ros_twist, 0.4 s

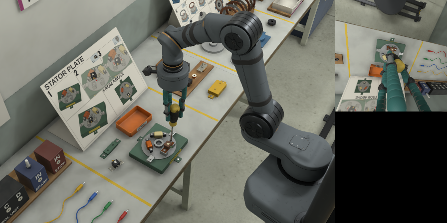R 508 84 209, -6 4 -100, -89 45 7, 37. Base. Camera -126 826 1274, 45 -51 -73, -74 -67 1

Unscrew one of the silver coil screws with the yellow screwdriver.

twist: {linear: {x: 0.009, y: 0.000, z: -0.011}, angular: {x: -0.02, y: -0.01, z: 1.52}}
gripper: {position: 0.022}
cmd_vel: {linear: {x: 0.000, y: 0.000}, angular: {z: 0.000}}
